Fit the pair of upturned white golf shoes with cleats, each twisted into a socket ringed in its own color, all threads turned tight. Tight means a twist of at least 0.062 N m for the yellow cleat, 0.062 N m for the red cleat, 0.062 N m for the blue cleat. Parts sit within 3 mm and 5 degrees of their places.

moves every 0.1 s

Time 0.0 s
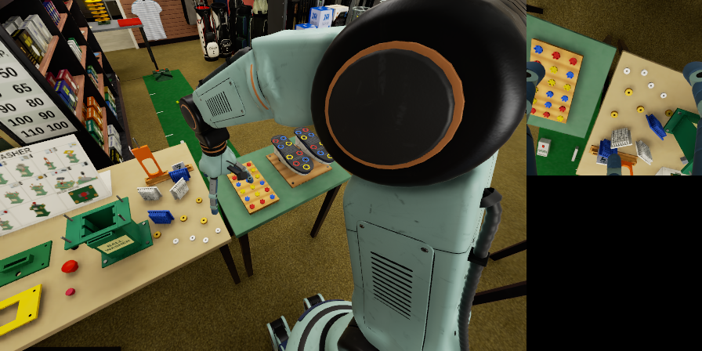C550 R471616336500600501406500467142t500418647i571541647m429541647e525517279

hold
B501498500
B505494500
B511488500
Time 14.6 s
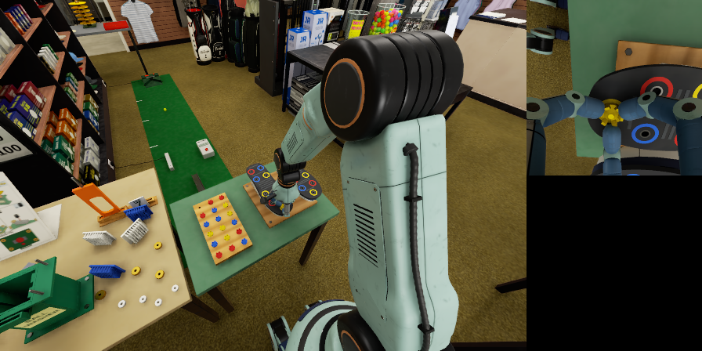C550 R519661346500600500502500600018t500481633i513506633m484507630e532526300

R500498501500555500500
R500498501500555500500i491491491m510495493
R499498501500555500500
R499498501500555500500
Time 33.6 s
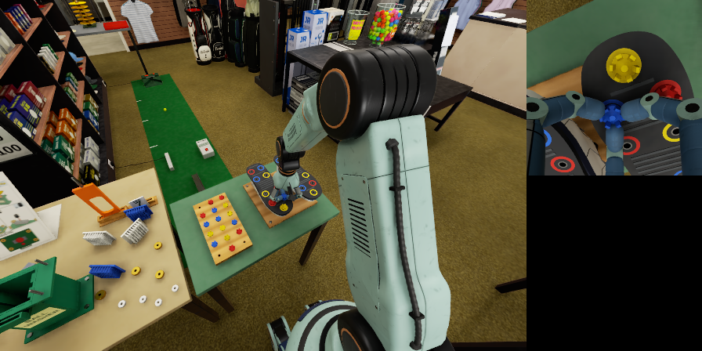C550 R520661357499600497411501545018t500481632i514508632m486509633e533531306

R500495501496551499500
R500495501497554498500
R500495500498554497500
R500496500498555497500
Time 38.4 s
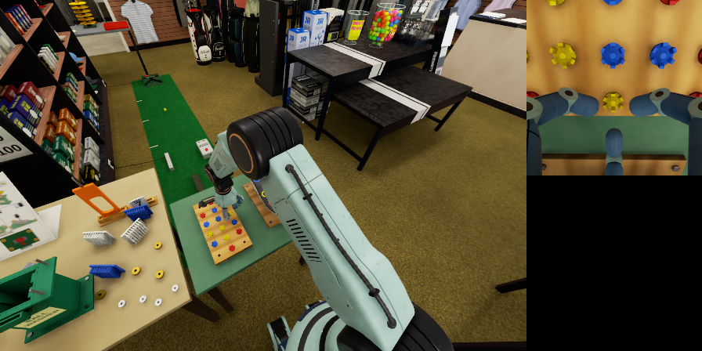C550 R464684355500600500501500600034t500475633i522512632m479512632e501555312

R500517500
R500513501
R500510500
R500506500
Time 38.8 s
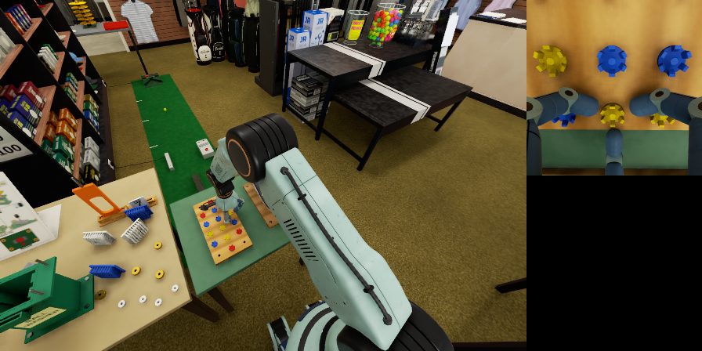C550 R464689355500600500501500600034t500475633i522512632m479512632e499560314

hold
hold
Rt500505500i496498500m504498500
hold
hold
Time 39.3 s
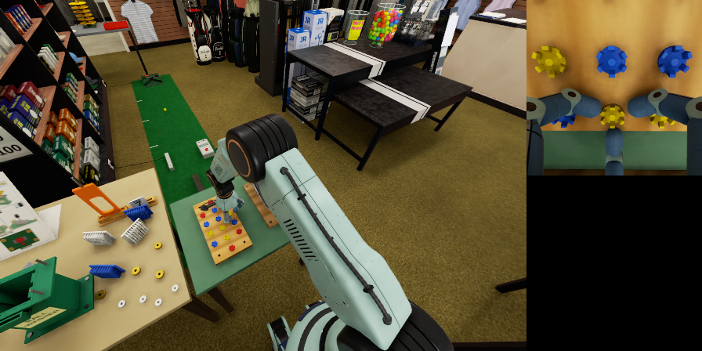C550 R464689356500600500501500600027t500479632i519511632m481511632e499560314

Rt500503500i496498500m504498500
R500501500t500503500
Rt500503500i496498500m504498500
Rt500499500i500500501m500500501
Rt500502499i496498498m504498498
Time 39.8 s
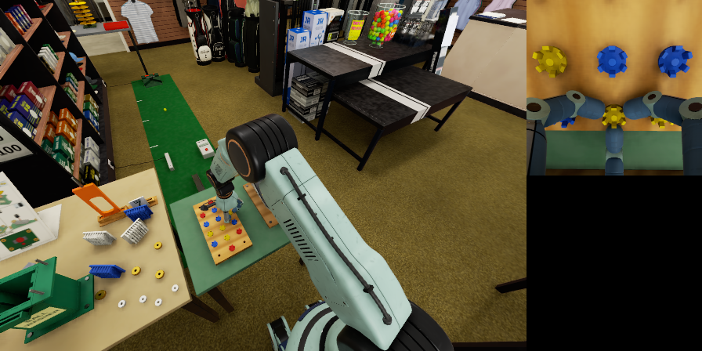C550 R464689356500600500501500600021t500481633i516509632m484509633e499560314

Rt500505497i492496495m508495495
Rt500507495i490494493m510494493
Ri491495494
R500497500
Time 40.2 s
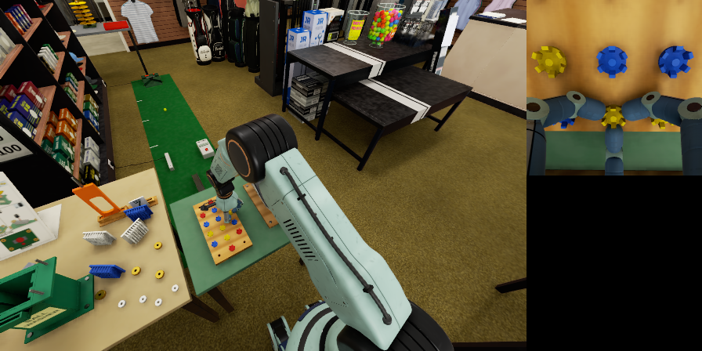C550 R464689355500600500501500600019t500482631i515508631m485508631e499560314

R500492500500498500500t500506497
R500483500500489500500
R500474500500477500500
R502464501500466500500
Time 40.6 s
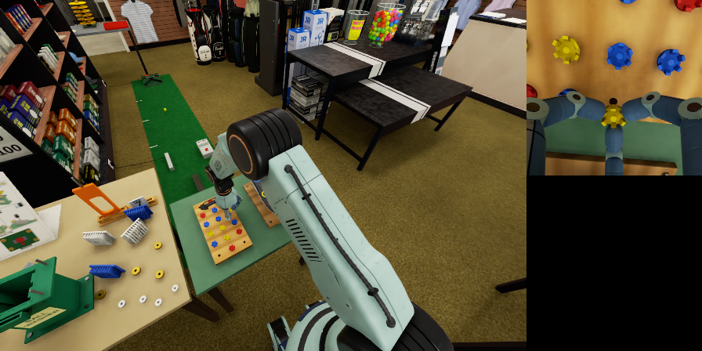C550 R464682355500600500484500599019t500482631i515508631m485508631e501555312

R506456501500459500500
R514450503500457500500
R523449504500457500500
R536455506499455500500
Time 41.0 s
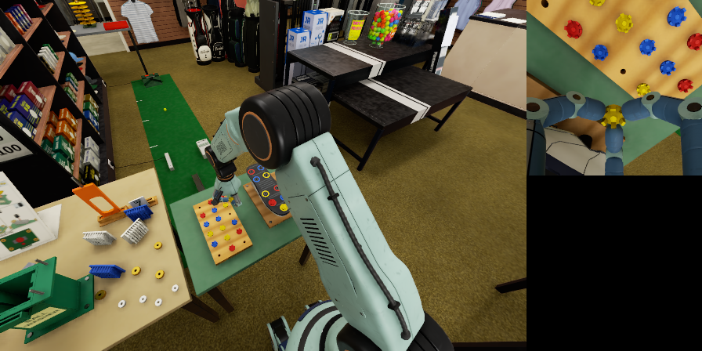C550 R470662356500600501429499570019t500482631i515508631m485508631e509541306

R546467508499456500500
R550481509499457500500
R550491509500455500500
R543498507500455500500
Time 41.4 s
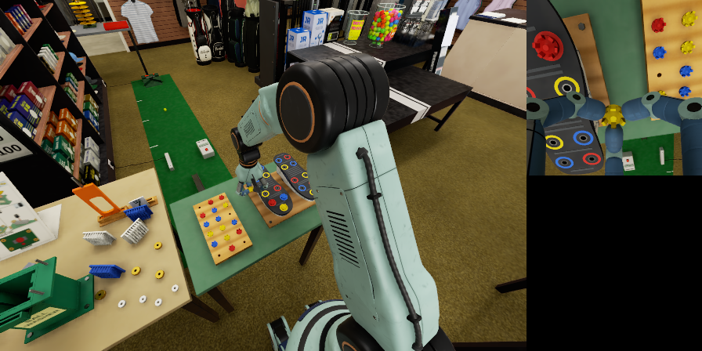C550 R491652360499600500401499511019t500482631i515508631m485508631e521532303

R534502506500457499500
R523504504500464499500
R514504502500474500500
R506502501500486500500
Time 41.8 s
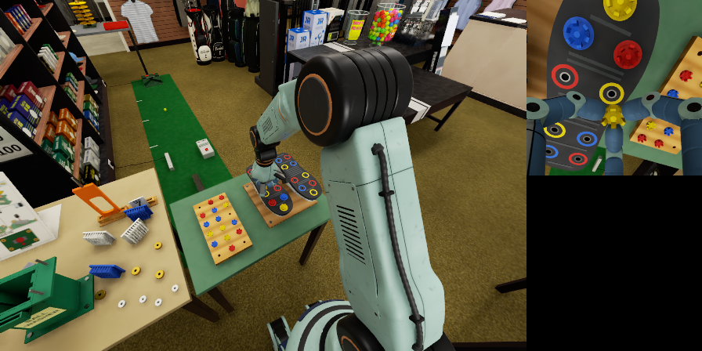C550 R502653362499600500409499459019t500482631i515508631m485508631e526531304

hold
hold
hold
hold
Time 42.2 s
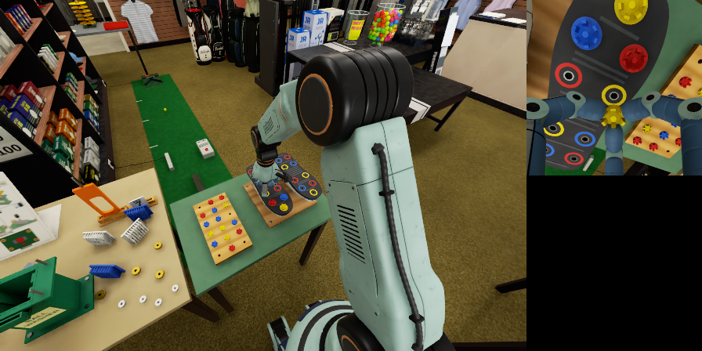C550 R502653362500600500411500455019t500482631i515508631m485508631e526531304

R500508499t500507496i490494493m510493493
R500515498t500508496
R500516499m511493492
R501512500
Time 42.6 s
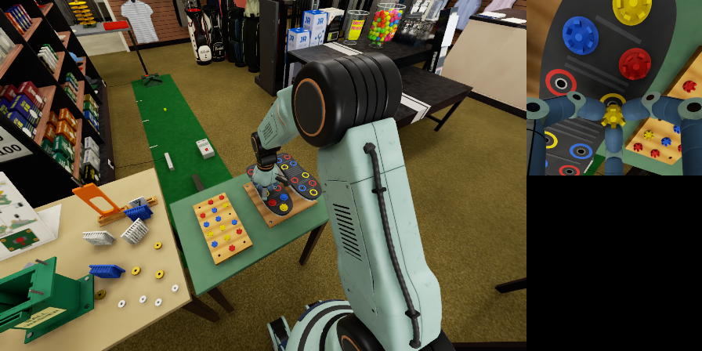C550 R502659361500600500410500455019t500482632i515508631m485508631e525533306

R501510500
R500508500500501500500
R500505500500507500500
R500500500500516499500
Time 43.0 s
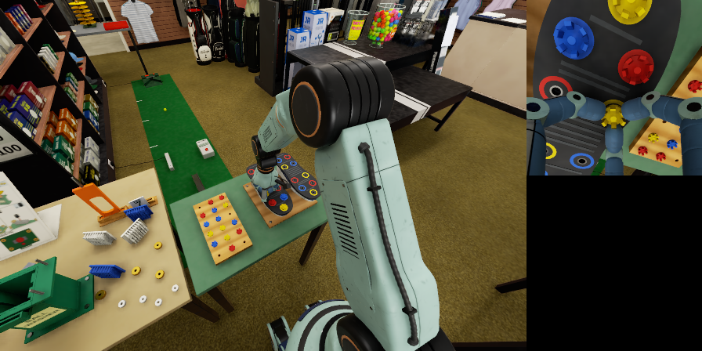C550 R502661362500600500407500462019t500482631i515508631m485509631e525535308

R500496500499527498500
R499493500497536497500
R499493500497545497500
R499495500498552496500
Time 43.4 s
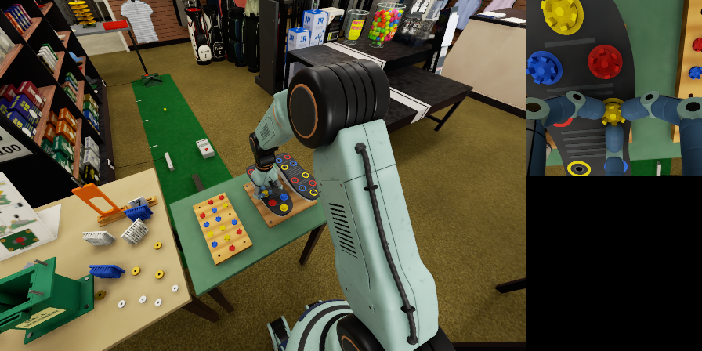C550 R502660361503600495402504521018t500481633i515507631m486509632e524536308

R499496500500554496500
R499496500501554496500t500509493m510492491
R499497500502555496500
R500498500502555496500
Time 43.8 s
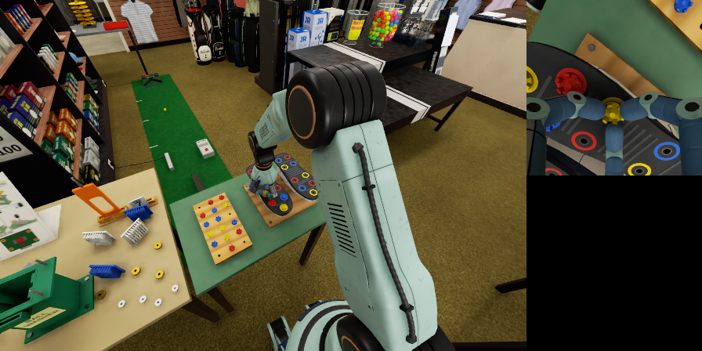C550 R502660362504600494449507586018t500482632i514507631m485509632e523537309

R499499500502556496500t500508494i490496493
R499499500502555496500
R499499500503555496500
R499499500503555496500
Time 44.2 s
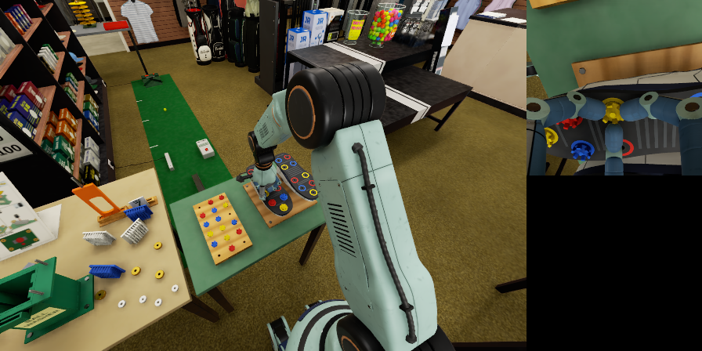C550 R502660362504600494529504596018t500482632i514507631m485508632e523537309

R499499500502555497500
R499500500502555497500
R499500500502555496500
R499499500502555496500t500507495i491496494m511491490
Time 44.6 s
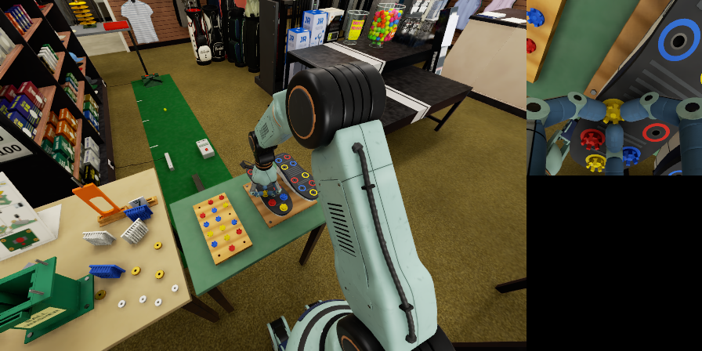C550 R502660362504600494590499544018t500483631i514507631m485509632e523537309

R499499500502555496500
R499499500502551496500
R499499500502533498500
R499500501501512499500t500507496i488498493m510488490
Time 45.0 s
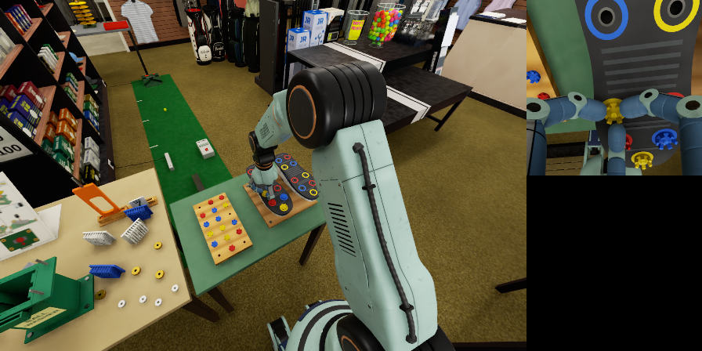C550 R502660362504600494599496487018t500483631i516505632m486511632e524537309

hold
hold
R499498500503500502500t500505497i491498494m508489492
R499494499506498504500t500502499i496500498m503496498
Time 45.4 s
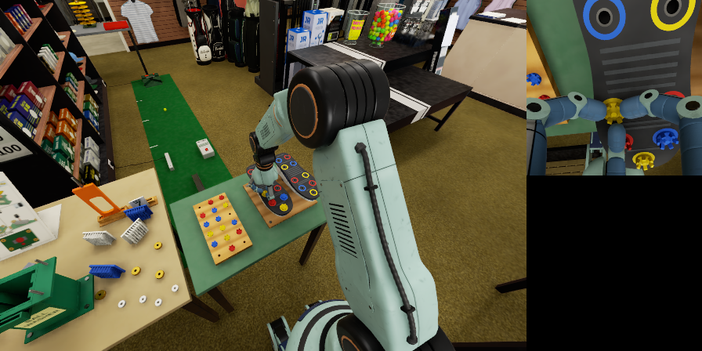C550 R502660362502600497599498486018t500483631i516506632m486511632e524536308

R495486496505489503500t500499500i501500500m499501500
R490479490502477502500t500496500i503501500m498503500
R481481481500464501500t500491502i508505502m492505502
R473485472500455500500i506506501m493502501
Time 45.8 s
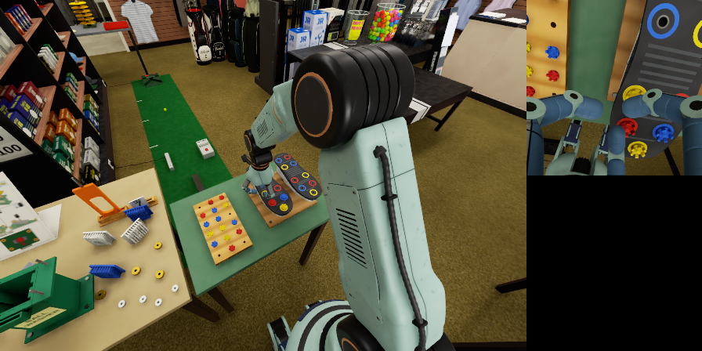C550 R496652356500600501596500527027t500478632i519508632m482513633e524530302

R466494464500452500500i504505501
R461504459499451500500
R462521461499451500500m499500500
R469535468499452500500
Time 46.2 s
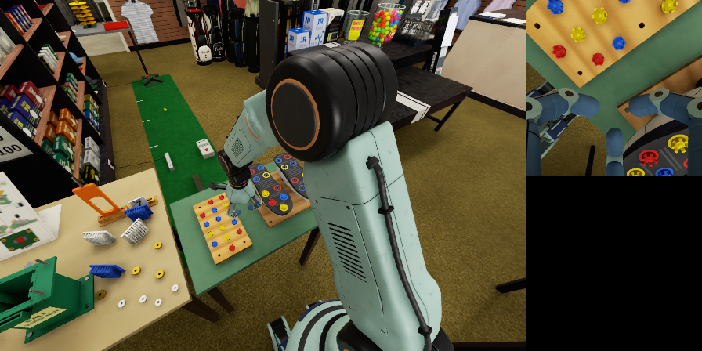C550 R480657340501600500553499585033t500475632i521512632m479513633e517528296

R479544479499452501500
R488548487499451501500
R495543494500453501500
R498534498500455501500
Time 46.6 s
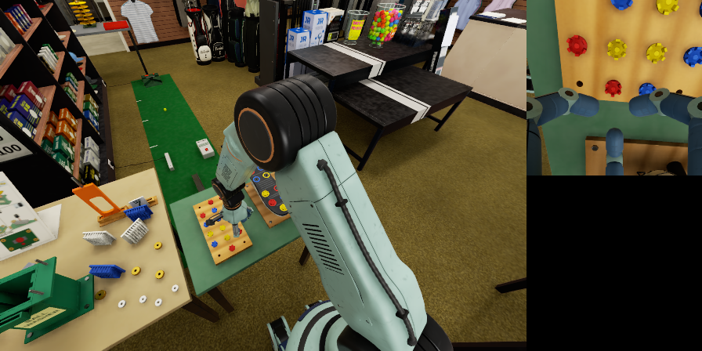C550 R476674334500600500492500600033t500475632i521512632m479513633e507538301

R500523499500464501500
R501514500500475501500
R500506500500486500500
R500502500
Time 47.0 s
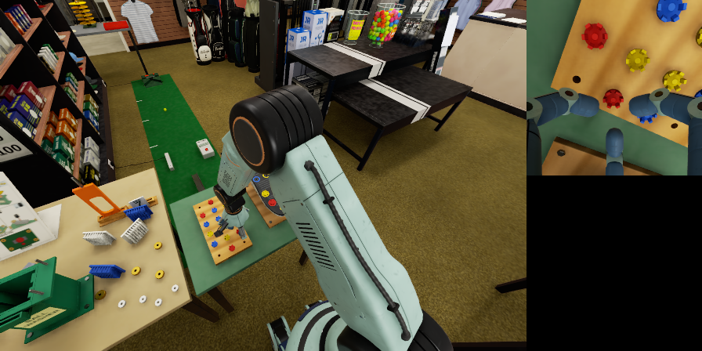C550 R475681334500600500453500588033t500475632i521512632m479513633e504543304

hold
hold
R500508500
R500516501
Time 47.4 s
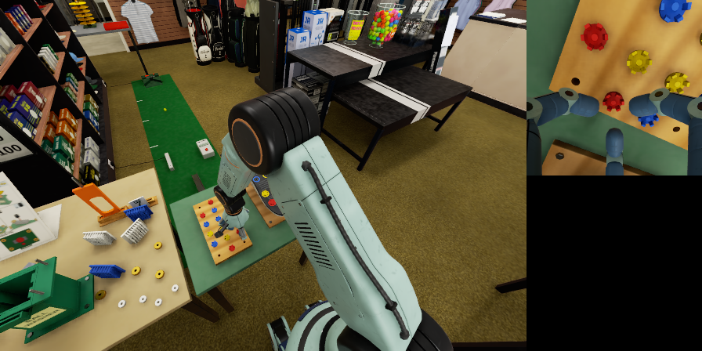C550 R475684334500600500453500588033t500475632i521512632m479513633e504544305

R500517501
R500513500
R500509500
R500507500
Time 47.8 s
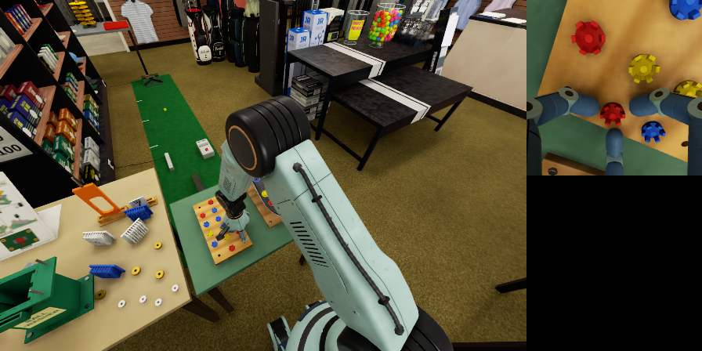C550 R475689335500600500453500588033t500475632i521512632m479513633e502549308

hold
hold
Rt500505500i496498500m504498500
hold
Rt500505500m504498500
